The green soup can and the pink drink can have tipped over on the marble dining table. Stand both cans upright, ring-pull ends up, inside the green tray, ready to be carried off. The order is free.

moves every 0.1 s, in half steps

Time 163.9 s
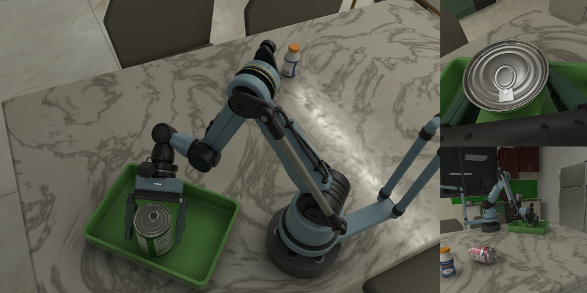C552 R470693342492550414400500510093

R504442512504498501500
R505424520509496505500
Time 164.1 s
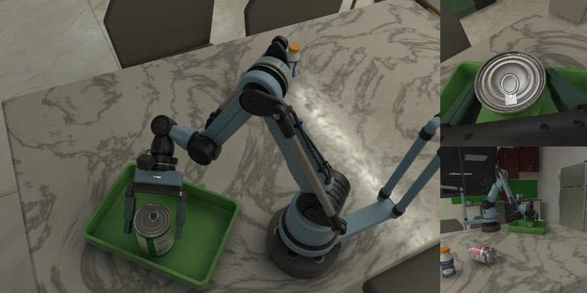C552 R470687343492552415400499509093

R511412533517490510500
R515410548526486515500
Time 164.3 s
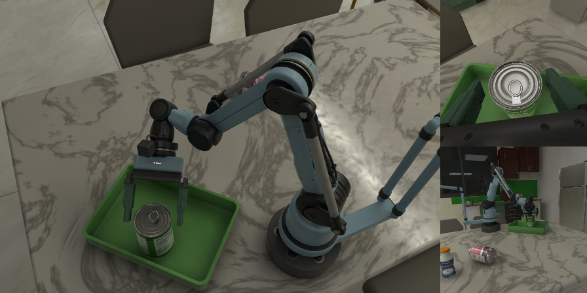C552 R471678347493557418400495505093

R525420567533482518500
R532434584533482520500
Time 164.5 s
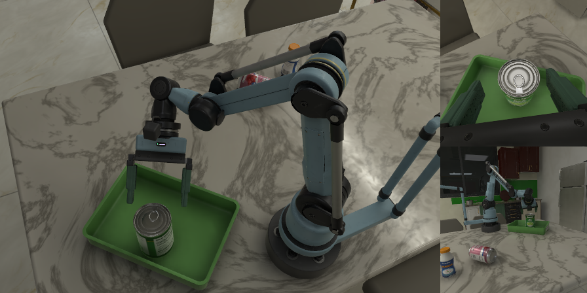C552 R474670354494565425401489498093

R537448596533480520500
R540456601533480520500
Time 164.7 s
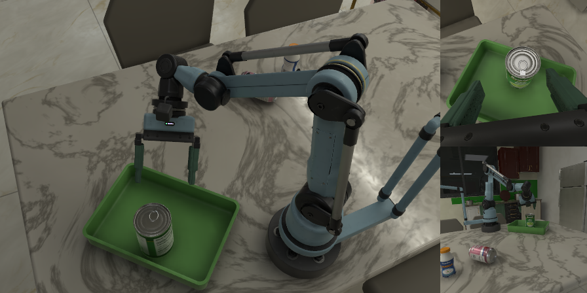C552 R478665363494573432402483490093

R544464603535482517500
R545468605535482517500
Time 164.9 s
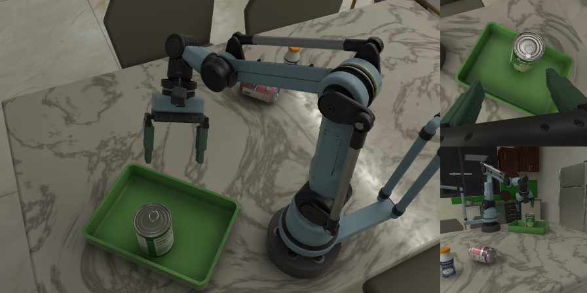C552 R482662373493580440404478483093

R547472607535482517500
R549476606535480519500
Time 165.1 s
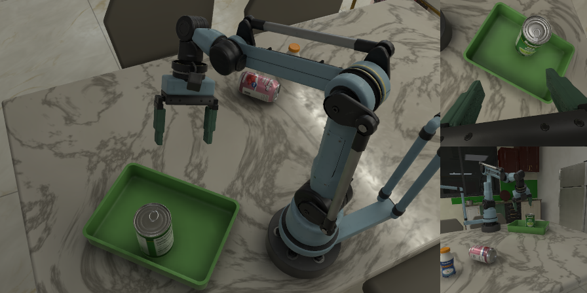C552 R486659384491585448407475474093

R551482608535480519500
R553486608535480519500
